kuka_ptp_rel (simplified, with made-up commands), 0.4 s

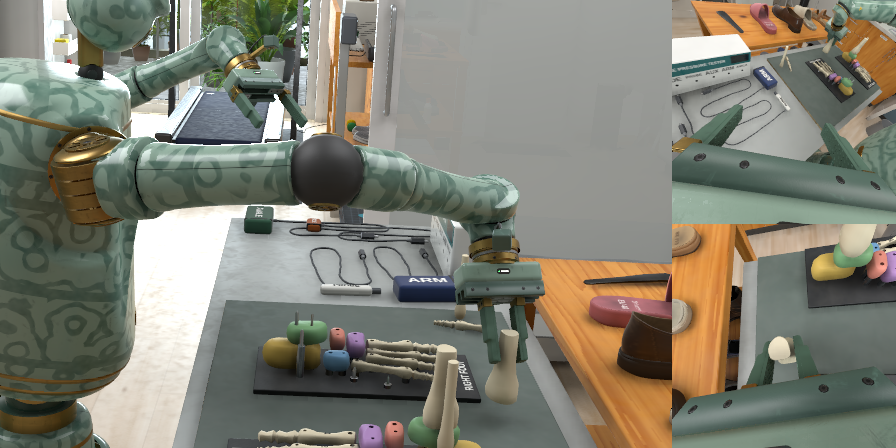R joints 115 38 -123 68 -137 112 87, 596 -451 109, -6 -58 -81, -99 11 -1, 27. L joints 50 79 -15 115 -82 80 -47, 462 284 279, 37 -73 -57, -86 -51 9, 110. Torso joints 273. Base. Camera -12 -1536 635, 30 91 -28, 95 -30 6

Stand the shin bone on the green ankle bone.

R: PTP_REL {A1 5.82, A2 8.07, A3 -0.76, A4 19.64, A5 -4.17, A6 -4.12, A7 -1.73}
R: GRIP(1.4)
